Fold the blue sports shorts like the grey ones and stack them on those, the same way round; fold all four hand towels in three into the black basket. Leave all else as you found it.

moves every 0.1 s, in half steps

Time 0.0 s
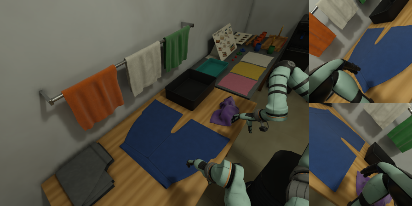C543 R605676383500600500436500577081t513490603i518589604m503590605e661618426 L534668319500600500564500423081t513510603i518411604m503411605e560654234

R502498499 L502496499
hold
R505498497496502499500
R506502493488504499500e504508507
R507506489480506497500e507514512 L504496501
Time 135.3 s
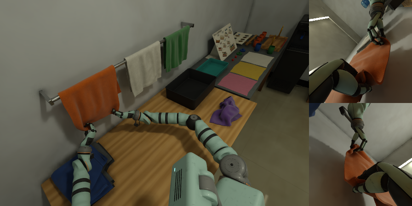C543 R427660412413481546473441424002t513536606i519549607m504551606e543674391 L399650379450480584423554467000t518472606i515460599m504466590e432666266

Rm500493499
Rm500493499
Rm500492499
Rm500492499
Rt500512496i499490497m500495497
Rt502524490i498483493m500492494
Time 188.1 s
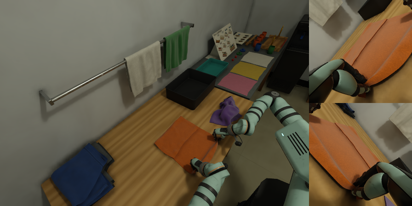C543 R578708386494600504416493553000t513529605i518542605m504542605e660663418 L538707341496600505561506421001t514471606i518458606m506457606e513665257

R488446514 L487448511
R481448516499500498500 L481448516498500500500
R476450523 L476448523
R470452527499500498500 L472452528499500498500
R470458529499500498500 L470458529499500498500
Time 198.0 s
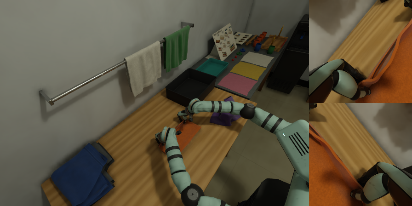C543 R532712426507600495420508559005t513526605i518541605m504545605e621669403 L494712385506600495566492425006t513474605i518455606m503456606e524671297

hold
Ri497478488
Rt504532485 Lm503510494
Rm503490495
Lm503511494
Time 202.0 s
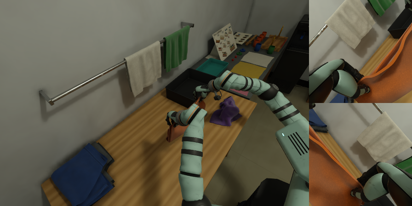C543 R549647411489599508420487559003t514527605i519542606m507544605e639638406 L511647369491599511566514426002t514472605i518456606m501457605e522640280

hold
hold
hold
hold
hold
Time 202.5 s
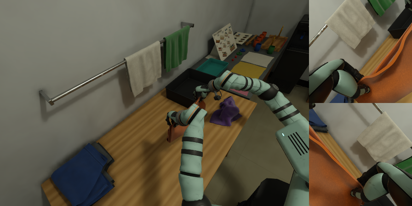C543 R549647411489599508420487559003t514527605i519542606m507544605e639638406 L511647369491599511566514426002t514472605i518456606m501457605e522640280

hold
hold
hold
hold
hold
hold
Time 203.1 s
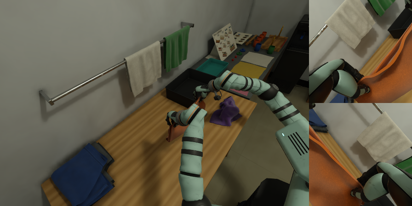C543 R549647411489599508420487559003t514527605i519542606m507544605e639638406 L511647369491599511566514426002t514472605i518456606m501457605e522640280

B501498500
B503492500
B506485500
B509477501
L505496505 B512468501
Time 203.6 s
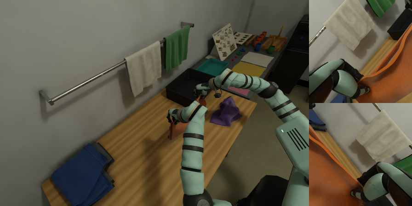C543 R551647416490599508420487559003t514527605i519542606m507544605e641639413 L513647375491599511566514426002t514472605i518456606m501457605e525640287

B515461501
B517455501
B519450501
B521445501
B523441501
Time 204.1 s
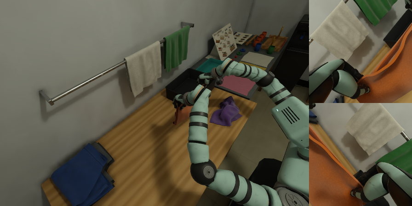C543 R561647442490599508420487558003t514527605i519542606m507544605e651639438 L523647400491599511566514426002t514472605i518456606m501457605e535640312

B524439502
B524437502
B524436501
B525437501
B524439502
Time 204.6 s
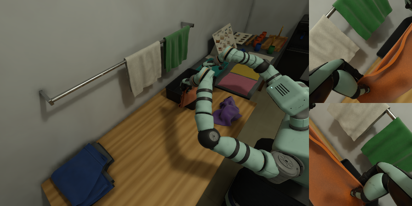C543 R572647473489599508420487558003t514527605i519542606m507544605e664638473 L535647431491599511567514427002t514472605i518456606m501457605e548640346

B523441502
B521444501
B519449501
B517455501
B515462501
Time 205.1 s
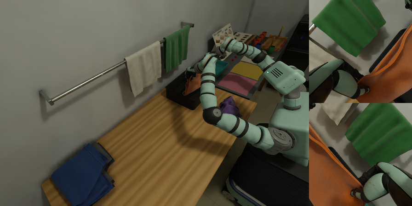C543 R585647506489599508419487557003t514527605i519542606m507544605e674638503 L547647464491599510567514427002t514472605i518456606m501457606e560640375

B513468501
B510476501
B506484500
B503492500
hold
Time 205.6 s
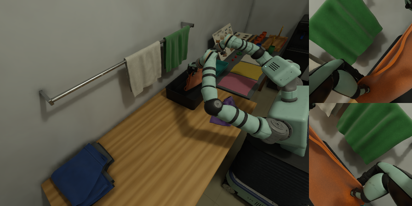C543 R589647518489599508419487557003t514527605i519542606m507544605e678638514 L551647476491599510567514427002t513472605i518456606m501457606e564640386

hold
hold
hold
hold
R504496501
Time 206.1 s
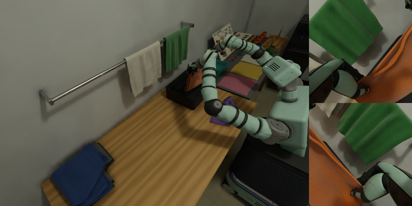C543 R588647517489599508419487557003t514527605i519542606m507544605e678638514 L551647475491599510567514427002t513472605i518456606m501457606e564640386

hold
hold
hold
R502498499 L502496499
hold
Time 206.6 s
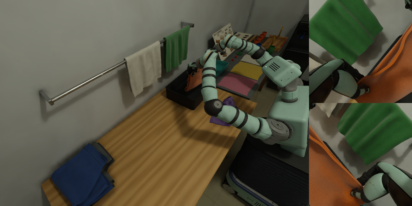C543 R588647517489599508419487557003t514527605i519542606m507544605e678639514 L551647475491599511567514427002t513472605i518456606m501457606e564640386

hold
hold
hold
hold
hold
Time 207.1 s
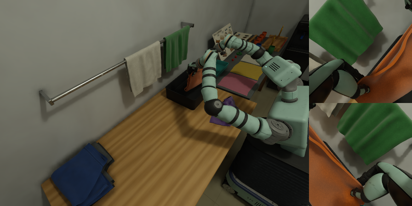C543 R588647517489599508419487557003t514527605i519542606m507544605e678639514 L551647475491599510567514427002t513472605i518456606m501457606e564640386

hold
hold
hold
L503498497
R506504500 L505506497
R510514501 L509516498
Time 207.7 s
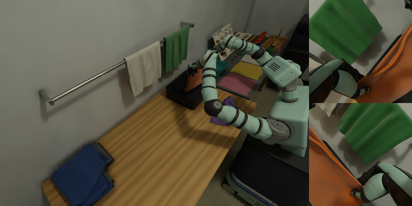C543 R589649517489599508419487557003t514527605i519542606m507544605e679639515 L551649475491599510567514427002t513472605i518456606m501457606e564640386

R514528502 L515528500
R518538503 L519536499
R518544501 L517544496
R516548500 L518548494
R513550497 L515550491
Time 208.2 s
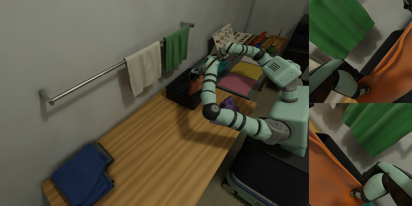C543 R592661518489599508419486557003t514527605i519542606m507544605e684644519 L556661475490599511567514427002t513472605i518456606m501457606e561645384

R511550497498500500500 L513550491499500498500
R510552494 L511552490497500497500
R508554494499500498500 L509554490
R507554498497500495500 L507552489499500498500
R504550499 L506548493497500497500
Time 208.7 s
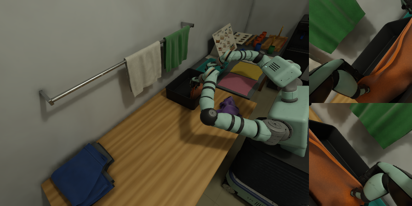C543 R594675517491599507419489557003t514527605i519542606m507544605e687651522 L558675473492599509567512427002t513472605i518456606m501457605e559651381

R497546505499500498500 L495544503497500497500
R489542512497500497500 L484542514497500497500
R481538518497500495500 L474538522497500497500
R476536523497500495500 L466536526497500497500
R475532527497500497500 L465532530497500497500
